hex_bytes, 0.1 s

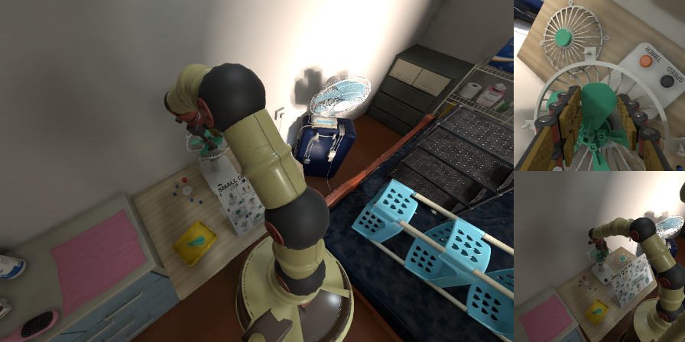R -189 659 643, 27 92 28, -19 33 -92, 43. Base. Camera 966, 0 82 58, 100 0 0

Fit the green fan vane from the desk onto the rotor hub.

7EF8138557F480580BB87800800800
